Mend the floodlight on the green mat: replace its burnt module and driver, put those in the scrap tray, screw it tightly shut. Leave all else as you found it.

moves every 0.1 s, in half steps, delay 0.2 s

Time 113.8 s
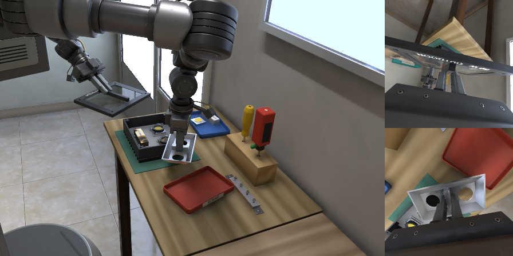C530 R503649464500600500478500403011e510546413 L434636538570558458551501586011e340590613

R542506409500540500500
R540506408500538500500
R540506408500538500500
R540506408500540500500
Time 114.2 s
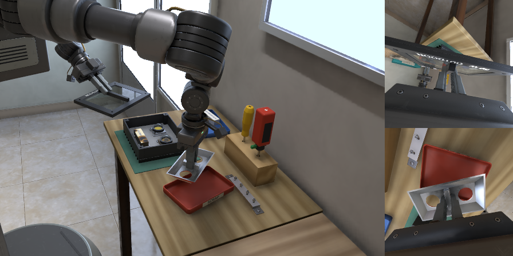C530 R512650445500600500451500413011e503547396 L434636538570558458551501586011e341590613

R542506409498540499500
R541506411498540499500
R539512414499536497500
R534518423501532498500
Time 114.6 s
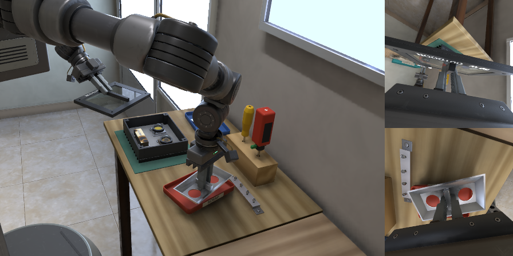C530 R520651429500600499432499427011e496547384 L434636538570558458551500586011e341590613

R524524445500524500500
R515526469500514500500
R507518488
R502506497498502499500
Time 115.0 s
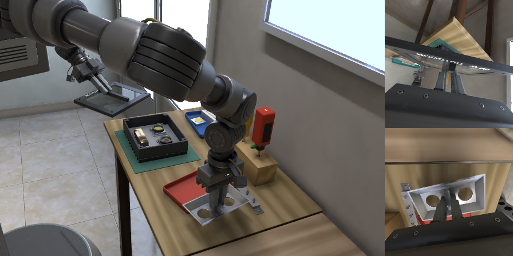C530 R526656415500600500418500443011e493548381 L434636538570558458551500586011e341590613

hold
hold
hold
R497516501
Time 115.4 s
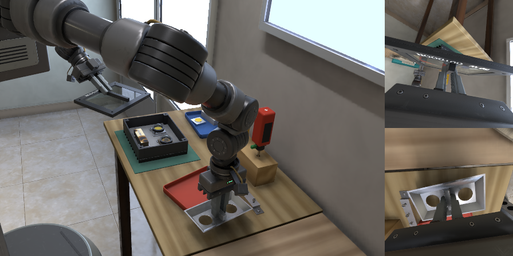C530 R526657414500600499417500444011e494548381 L434636538570558458551500586011e341590613

R497534501502500501500
R498536499
R500526500
hold
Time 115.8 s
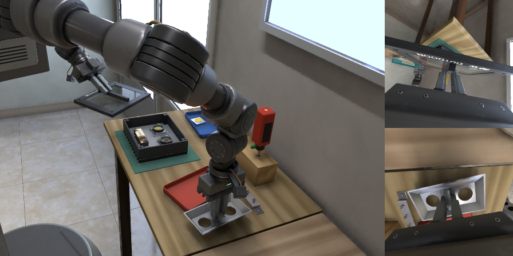C530 R526662414500600500417500444011e495550383 L434636538570558458551501586011e341590613

hold
R498500499
hold
hold
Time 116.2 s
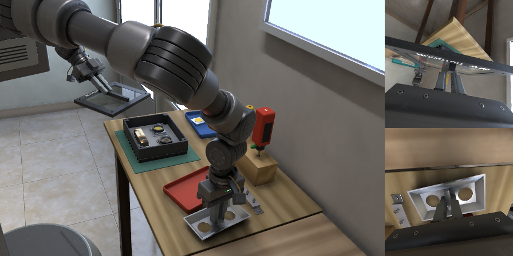C530 R526664414500600500417500444011e496550384 L434636538570558458551500586011e341590613

R500500500500500500511
hold
hold
hold
hold
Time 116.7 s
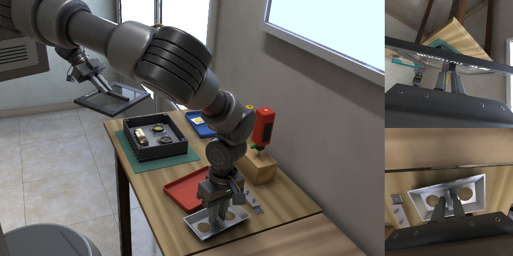C530 R526664414500600500417500444022e496550384 L434636538570558458551500586011e341590613

hold
R498490499
R498480499
R500472500
R498470503
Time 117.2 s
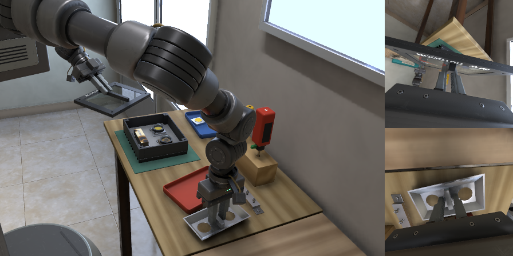C530 R526662414500600500417500444022e495550383 L434636538570558458551501586011e341590613

R489464524
R478458547
R465466574
R457480593500500500530
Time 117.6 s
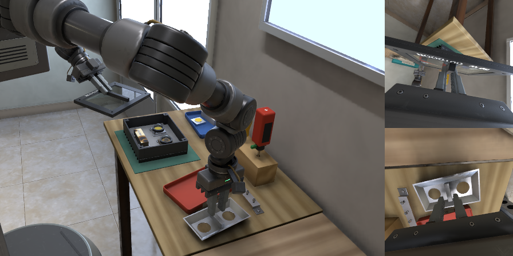C530 R524655419500600500417500444022e494548381 L434636538570558458551500586011e341590613

R453488604
R452492606e540502564
R451494603e542496572
R451492603
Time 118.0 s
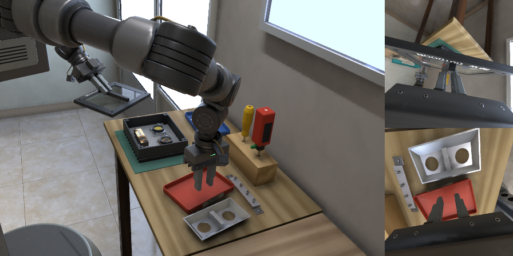C530 R514652441500600500417500444049e500548390 L434636538570558458551500586011e341590613

R451492603
R450492605
R451492603
R451492603502502501500
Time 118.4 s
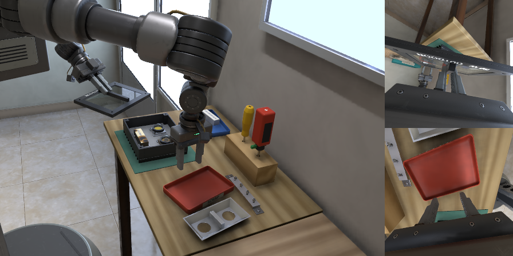C530 R504650463500600500417500444052e508549408 L434636538570558458551500586011e340590613

R451492603e520504610
R452492601e514500618
R455492596
R458494587
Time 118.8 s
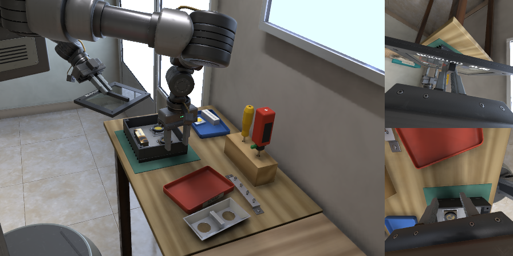C530 R494649484500600500417500445052e512550431 L434636538570558458551500586011e341590613

R468496565
R477496545
R489498524
hold
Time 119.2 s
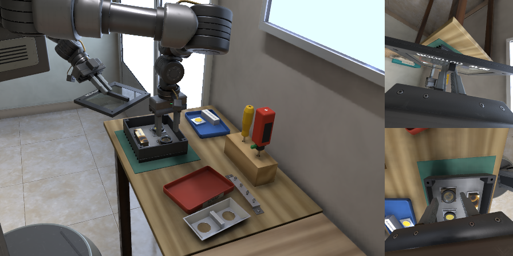C530 R488648496500600500417500445052e512551447 L434636538570558458551500586011e341590613

R500500500
hold
hold
R500514500
R503528499
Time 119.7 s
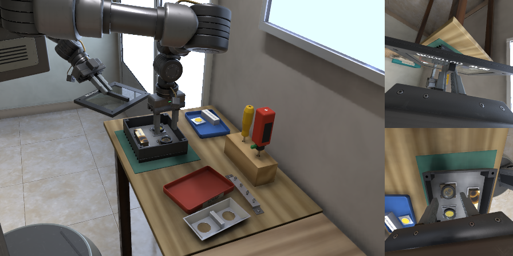C530 R488648497500600500417500445052e512551448 L434636538570558458551500586011e341590613

R503538499499502497500
R503538499
R500530500
R500520500
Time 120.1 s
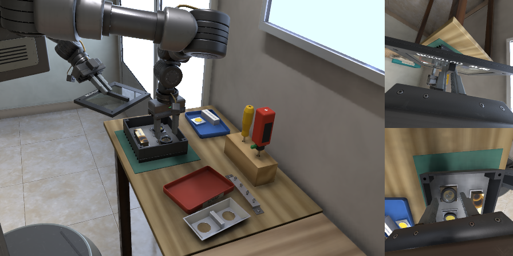C530 R489656496501600500416500446052e512556449 L434636538570558458551501586011e341590613

R500510500
hold
hold
R498500499500500500487
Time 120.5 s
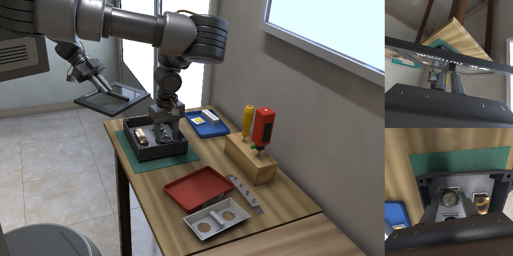C530 R489658497501600500416501446052e511558449 L434636538570558458551500586011e341590613

hold
hold
hold
hold
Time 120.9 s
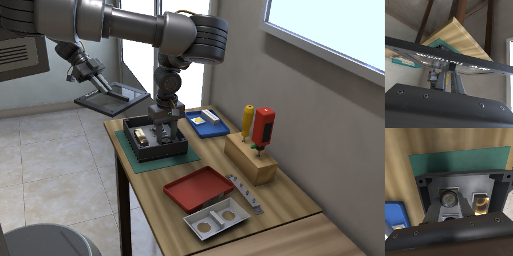C530 R488658496501600500416501446041e511558449 L434636538570558458551500586011e341590613

hold
R500486500
R500474500e504478497
R500466500e504474497
R500464500e504474497
R498464499e504474497
R501466503500498500500
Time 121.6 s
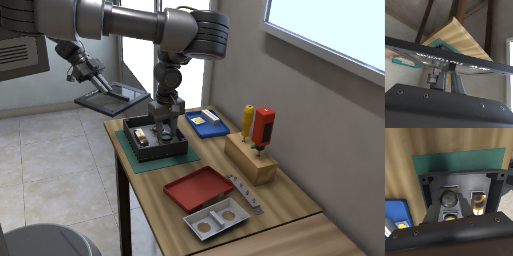C530 R489653496501600500416501446041e512553449 L434636538570558458551501586011e340590613

R508474518499490502500
R519482536500480500500
R524494550500472500500
R530504561500466500500
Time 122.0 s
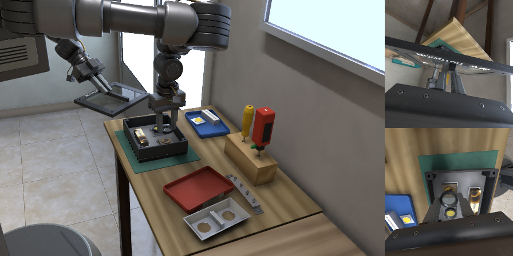C530 R490646500500600500420500440041e512549451 L434636538570558458551500586011e341590613

R532508566500464500500
R532510566501464498500
R533508564501464498500
R533508564501464498500e484498557
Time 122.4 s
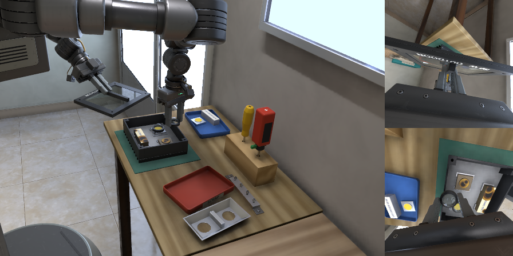C530 R496647511500600500435500424041e510550461 L434636538570558458551500586011e341590613

R533508564500464500500e480494560
R533508564500464500500
R532508566501464498500
R531510563501466498500
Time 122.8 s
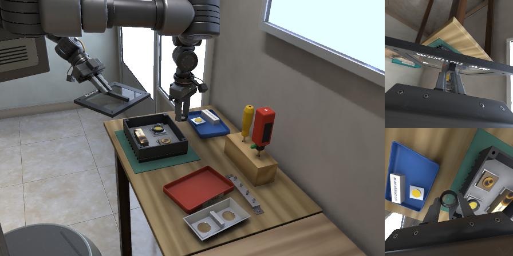C530 R503649524500600500456500410041e506549473 L434636538570558458551500586011e341590613

R528510560501468498500
R526510551501472498500
R518512538501478498500
R513514526501486498500
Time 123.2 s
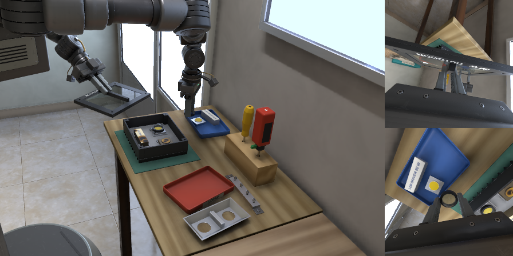C530 R509651537500600500479500402041e500551486 L434636538570558458551501586011e341590613

hold
R501504503
hold
hold
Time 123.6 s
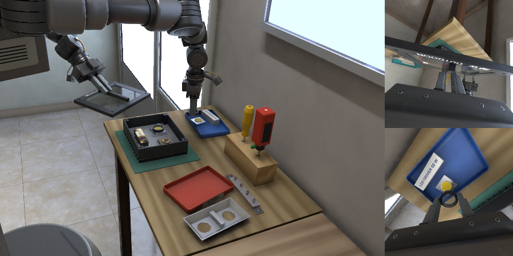C530 R511654542501600501487501401041e497553490 L434636538570558458551501586011e341590613

hold
hold
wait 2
R517508498
R532520500501498503500
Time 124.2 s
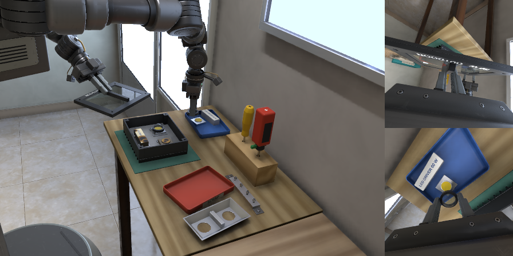C530 R511654542501600501487501401041e497553490 L434636538570558458551501586011e340590613

R531528499
R518530501
R507526499
R503518499
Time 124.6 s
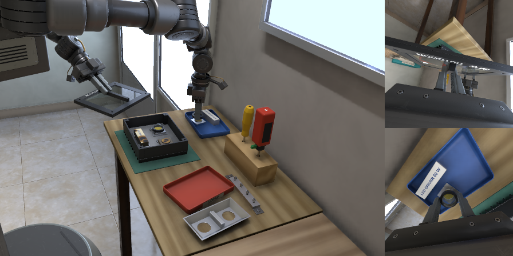C530 R516659542499600501488501401041e495557492 L434636538570558458551501586011e340590613

hold
R500502500
hold
hold
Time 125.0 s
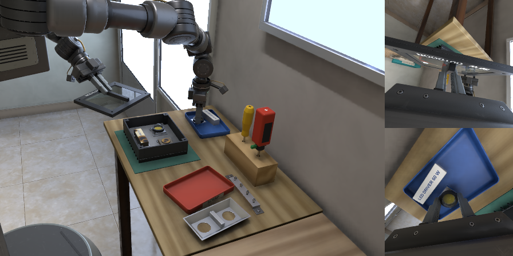C530 R517661542500600501488501401041e494559492 L434636538570558458551500586011e340590613

hold
R498500499500500500511
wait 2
R500500500
hold
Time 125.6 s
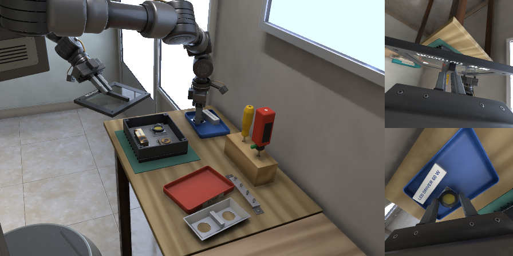C530 R517661541500600501488501401052e494559492 L434636538570558458551501586011e341590613

hold
R500486500
R500474500
R500464500
R497466496500502500500
R491468483500512500500
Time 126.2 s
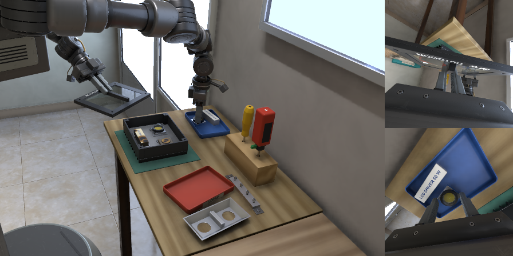C530 R517658542500600501488501401052e496556491 L434636538570558458551501586011e340590613

R481474469500522500500
R473480455500530500500
R469486446499534502500e533486441
R464490441499536502500e531488442
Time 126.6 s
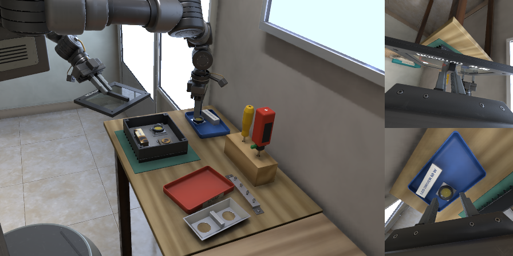C530 R514652538500600501478501402052e501552483 L434636538570558458551501586011e340590613

R463492443499538502500
R463492443499538502500
R463494443499538502500
R465494444500536500500
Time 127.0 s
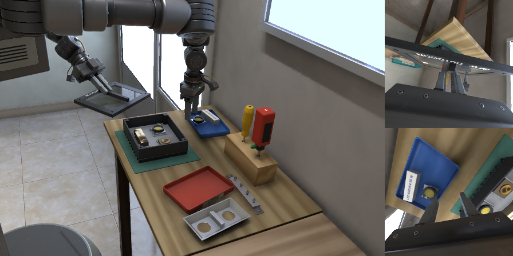C530 R507650526500600501453501412052e507551471 L434636538570558458551501586011e340590613

R463492443500538500500
R465492444499538502500
R465492444499538502500
R465492444497536501500e509500455
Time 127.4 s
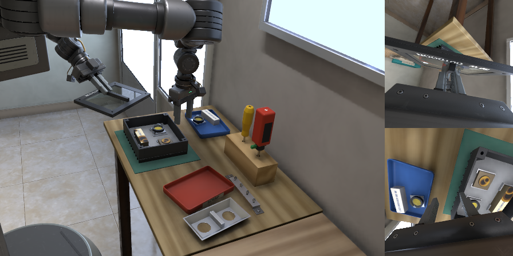C530 R500649514500600501432501427052e510551460 L434636538570558458551501586011e340590613

R464492445499536502500e507498458
R467494449499534502500e506498460
R471498454500530500500e504500468
R477504464500522500500e502506476
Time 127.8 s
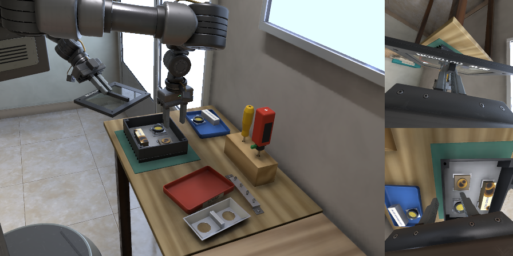C530 R493647503500600501415500447052e512551451 L434636538570558458551500586011e340590613

R486508476499516502500
R493508487
hold
hold
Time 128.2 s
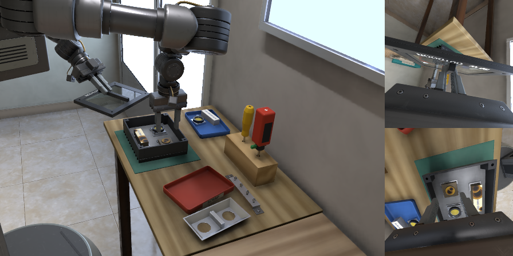C530 R489648496499600500408499461052e512553447 L434636538570558458551500586011e340590613

hold
hold
R498518499
R498536499499500497500
R498548499
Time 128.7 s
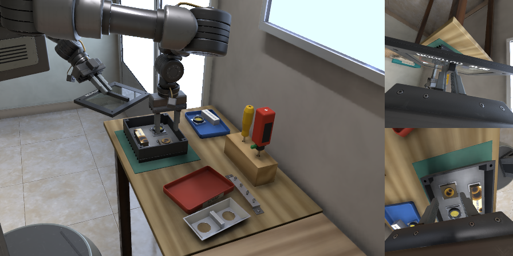C530 R489649497499600500408499460052e512554447 L434636538570558458551500586011e340590613

R498546499
R498538499
R498526499
hold
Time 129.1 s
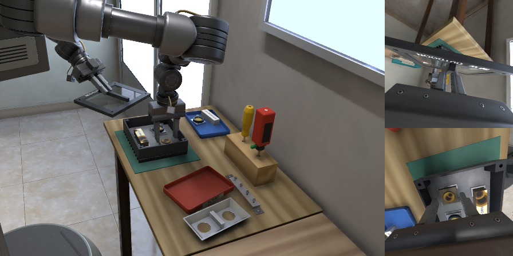C530 R488658496500600500408500460052e511560449 L434636538570558458551501586011e340590613

R500504500
hold
R498500499500500500489
hold
hold
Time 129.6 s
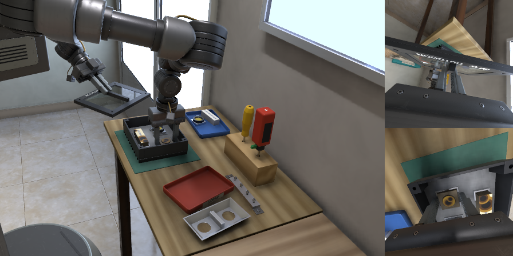C530 R488660496500600500408500460052e511561449 L434636538570558458551500586011e340590613

hold
hold
hold
R499484502
R499466502
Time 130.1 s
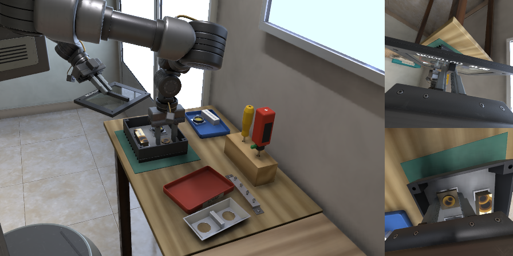C530 R488660496500600500408500460043e511561449 L434636538570558458551501586011e340590613

R500456500
R500456500
R498456499
R502458497e505466496
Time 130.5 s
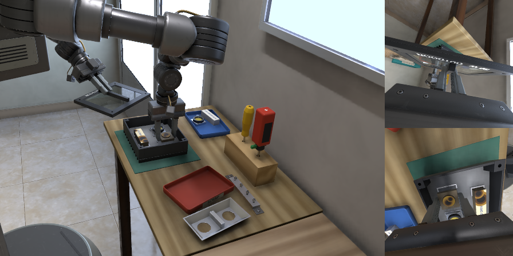C530 R488653496500600500408500460043e512557448 L434636538570558458551500586011e340590613

R507468479500490500500
R512482459500480500500
R517496438500470500500
R521506429500464500500
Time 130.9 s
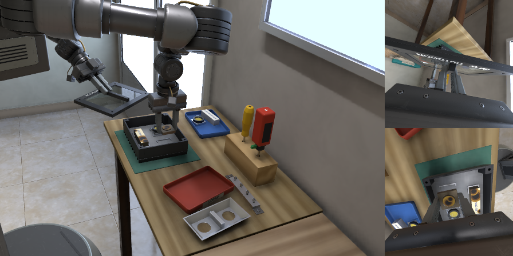C530 R489646493500600500411500454043e513551443 L434636538570558458551501586011e340590613

R522510425500462500500
R523512423500462500500
R522510425498462499500
R523510426498464499500
